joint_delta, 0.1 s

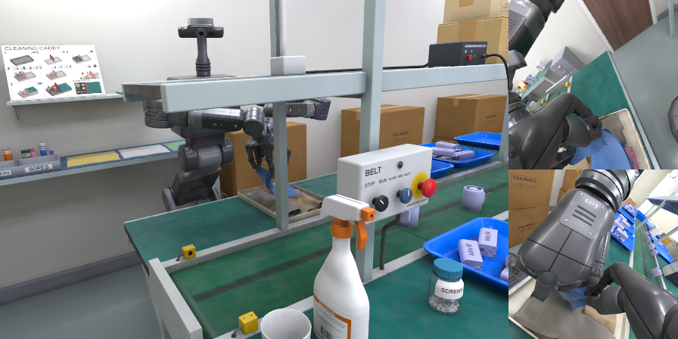R joints 91 17 -96 75 119 -57 -48, 490 45 116, -7 0 -100, -11 99 1, 0, tips 14 39 125, 24 51 126, 6 52 126, -10 43 56, -22 41 51. L joints 77 39 -80 118 73 -56 1, 404 18 124, 7 -2 -100, -24 97 -4, 0, tips 14 -35 126, 23 -48 125, 7 -49 125, -10 -43 56, -22 -42 51. Torso joints 245. Base. Camera 1482 -620 461, -83 49 -27, 51 86 -5

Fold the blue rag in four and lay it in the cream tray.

R498498498500497505506500t503521492i497490496m500491496r500500500l501499500 L493512499503500506491500t503477492i497509497m498509495r500500500l500500500 B500500500
